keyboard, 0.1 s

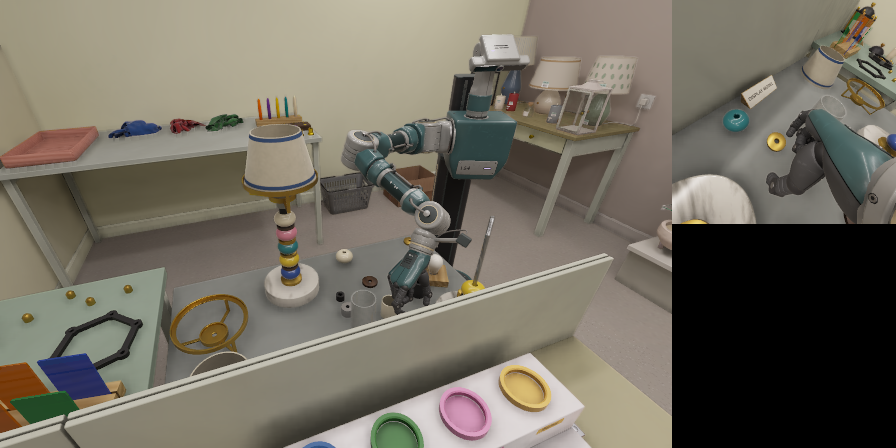R 179 583 566, 16 96 -21, -83 1 -56, 41, tips 15 7 122, 15 82 114, 6 43 74, -10 40 66, -22 39 60. Base. Camera 659, -1 52 86, 100 1 0

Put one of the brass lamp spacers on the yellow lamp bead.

> a6 f11 s8 i1 e4 j1 x4 thumb 0 1 -2
